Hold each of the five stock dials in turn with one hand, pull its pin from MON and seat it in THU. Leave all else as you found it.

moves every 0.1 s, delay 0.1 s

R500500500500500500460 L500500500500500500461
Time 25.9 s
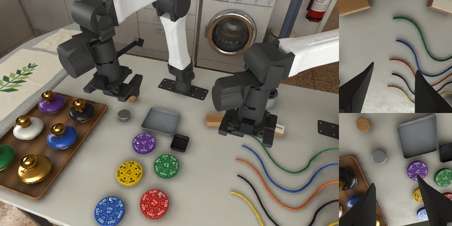C546 R468617380501600501591499459075 L555630352501600500591499458075

R501500498498498500460 L496499499501500503500
R502499496496496501460 L489497498503500507500
R503498494495494501475 L483496498505500512500
R504498491494492500500 L479496498507500515500
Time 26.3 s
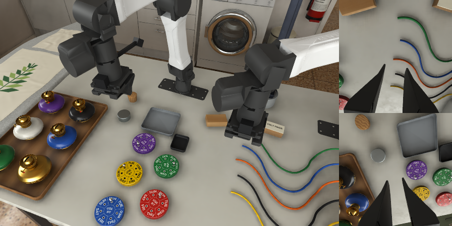C546 R469617379501600498592499462018 L553630352496600503591505458036

R504499490494491500500 L477495498507500518500
R504500490494490500500 L475495498507500518500
R504501490493490500500 L475495498507500518500
R504502490493491500500 L475495498508500518500
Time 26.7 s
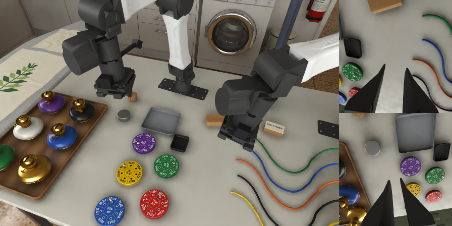C546 R470617375502600491596496473018 L543629351473595513587530460036

R504504490493491501500 L476495497508500518500
R505505489493490501500 L476494497507500518500
R505506489493490500500 L476494497507500517500
R504507489493491500500 L476494498507500517500
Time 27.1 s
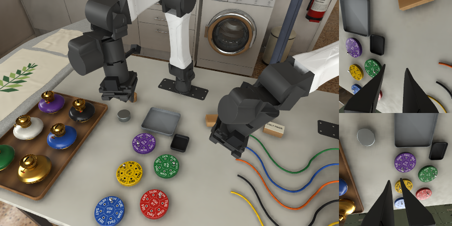C546 R471618371503598482599495486018 L533627351452585523577553465036

R503509490493491500500 L475497498508500517500
R504509490493491501500 L475502499508500517500
R504510490493490501500 L475503499508500517500
R505510489493490500500 L476502499508500516500
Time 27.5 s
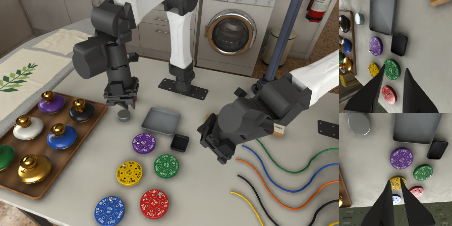C546 R473622367505596473600494499018 L523627350433568531562573472036

R504512489493491500500 L477502499508500516500
R504514489493491500500 L478502498508500516500
R504516489493491501500 L479503498508500516500
R504517489493490501500 L477503498508500517500
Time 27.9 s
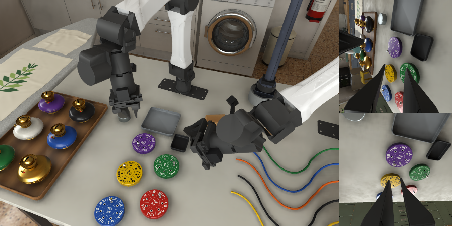C546 R474627363509593466599495512018 L513626350420547537543588481036

R505518490493490500500 L476502499508500517500
R504519491493490500500 L476500499508500517500
R505521490493491500500 L476499498508500517500
R505522489494491500500 L476500498507501517500
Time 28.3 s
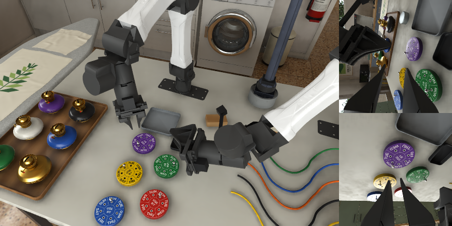C546 R475635359513590459597497525018 L504626349411522540521597491036

R504520491495492500500 L479501499506501515500
R504518493495493500500 L482502501506501513500
R504513497497495499500 L488502502504501508500
hold
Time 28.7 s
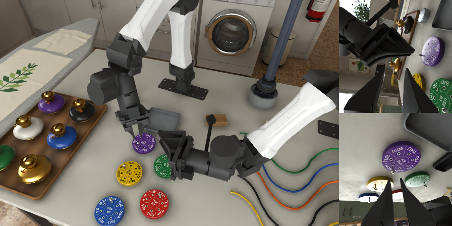C546 R477642356517587454594500534018 L496626348409502541501600499036

R502503499
R501502499500499500500
hold
R500503499499501501500
R499506498498502502500
R499511498498503503500
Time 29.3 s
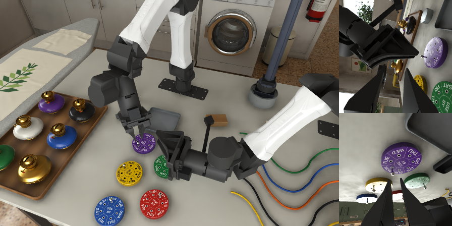C546 R477643355518587453594500535018 L495626348409500541500600500036

R499514498
R500512499500501501500
R500509499
hold
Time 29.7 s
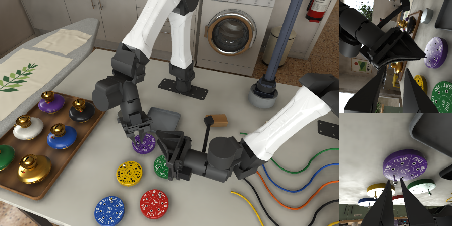C546 R476648355514586451595503532018 L495626348409500541500600500036

R501504500
hold
hold
R501502501500501500482
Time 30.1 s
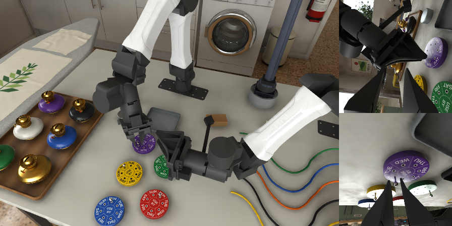C546 R476648354514586451595503532018 L495626348409500541500600500036

hold
R502501501
R502501501501500500500
hold
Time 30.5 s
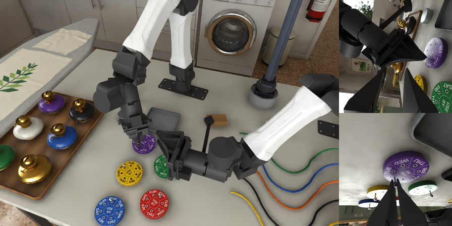C546 R477648354513586451595503532006 L495626348409500541500600500036

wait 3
R500493499500500501500 L503498503500503503504
R499483497499500501500 L506496505499506505500
R498469497 L505497506499505505500
R499458498 L501500503
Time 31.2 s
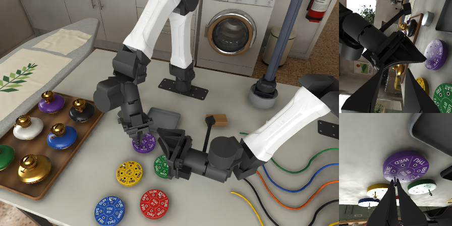C546 R477646354513586451595504532006 L496625349410497544497600499040

R500453499 L495501503
R500453500 L490502503501500499500
R501463500 L484503506
R501474500 L479504509500500499500
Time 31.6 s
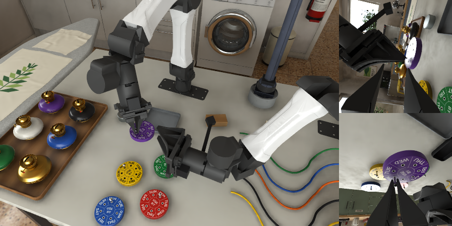C546 R476630354513586451595504532006 L495624350411495545494600499040

R501484500 L478503510
R500489498 L479503510
R499492498 L484502507
L490503504
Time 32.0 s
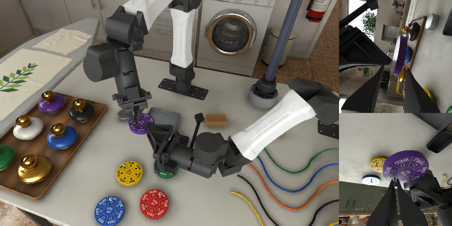C546 R477624354513586451595504532006 L487624354411496545495600499040

L495503502
hold
hold
hold
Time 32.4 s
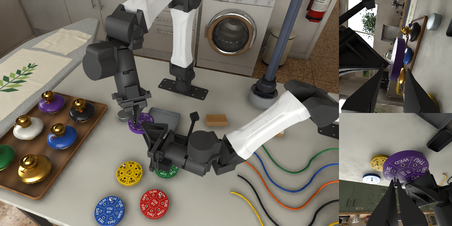C546 R476623354513586451595504532006 L484625355411496545495600499040

L500498500500500500460
L500494500500500501500
L500494502
hold
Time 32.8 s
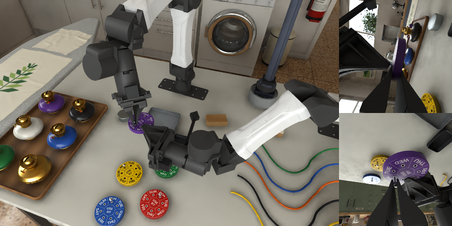C546 R476623354513586451595504532006 L485623354411495545494600499011

hold
R500485496496499500500 L500505498501499495500
R499475494494499500500 L501512496502499492500
R498472491493499501500 L502516500502501491500
R497477491493500502500 L502520502503501490500
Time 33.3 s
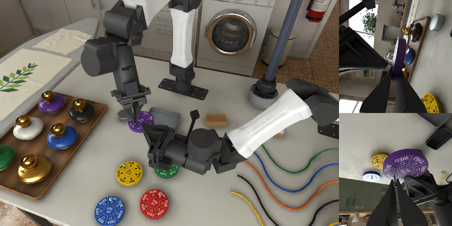C546 R476620354513586450595504532006 L485623354411496545496600500011

R498487494495500502500 L501516501502501494500
R502500500499500499500 L501508496500499500500
R503508503502500498500 L500495499499500505500
R503511505503500498500 L500483499498500509500
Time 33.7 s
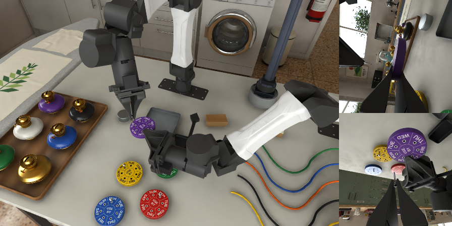C546 R476617353512584447595507532006 L485628354411501545502600501011

R501509504 L500483499498500508500
hold
hold
hold
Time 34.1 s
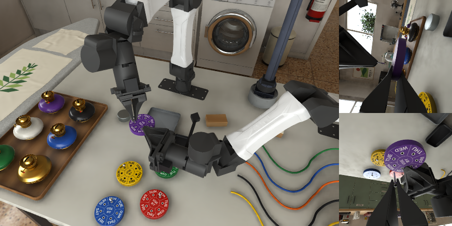C546 R476619354513585449595505532006 L485625354411496546496600500011

R506502507502500498500
R511503514502500496500
R513503517
R513502515
R509502512
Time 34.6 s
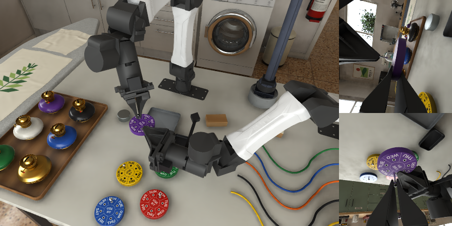C546 R480620358516586451595501532006 L485625354411496546496600500011

R507503509
R504503505
R503503503
hold
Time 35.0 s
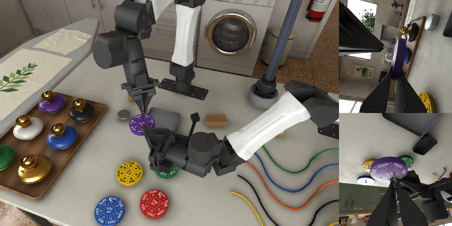C546 R483621362516586451595501532006 L485625354411496546496600500011

hold
hold
R501500500
R501501500
R501503500
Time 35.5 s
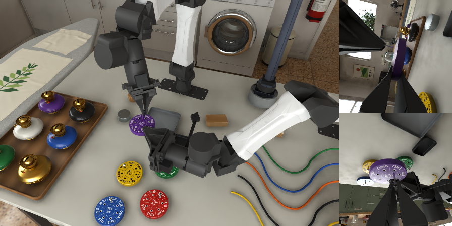C546 R483622362516585451595501532006 L485625354411496546496600500011

R500504500
R500504501
R501503501
hold
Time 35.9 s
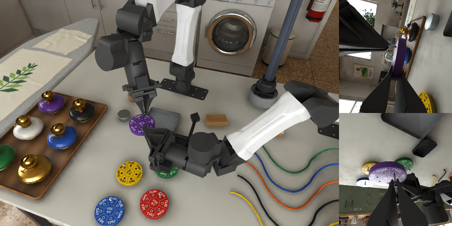C546 R483623362516585450595501531006 L485625354411496545496600500011

hold
hold
R502508504503500500500 L501480499500500506500
R503515509506500499500 L502466499500500509500
R504519513509501498500 L503450500500500514500
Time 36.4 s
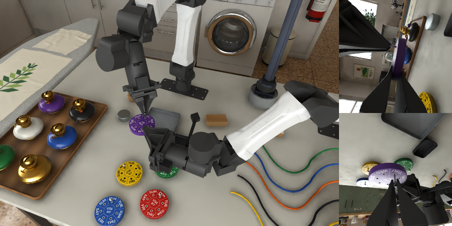C546 R483624362516586451595501532006 L485625354411496545495600500011

R505521516510501497500 L503434501499500518500
R504521516510501497500 L504432500498501519500
R504519514509501498500 L505436500498501517500
R504515511507500499500 L503452502498501513500
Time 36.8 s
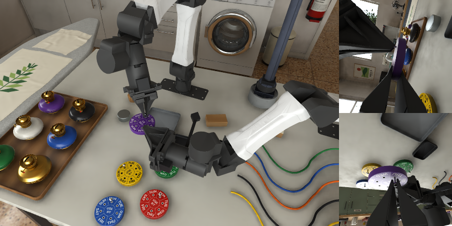C546 R483625363515586452595501532006 L485624354411495546495600501011

R501508507504501499500 L501469498499500509500
R499502503501500500500 L501487497499500504500
R499498499498500501500 L502503498499500499500
R499497499 L502506497500500498500
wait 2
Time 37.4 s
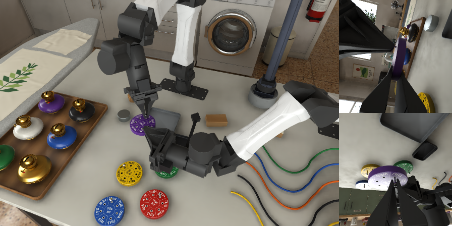C546 R483626363516586451595501532006 L486626354411496546496600501011

R500498501 L502504498500500499525
R501498502499500500500 L505503498
L514498494500500500500
R500499500 L523490491499500502500
R499507497499500502500 L526486491498500503500
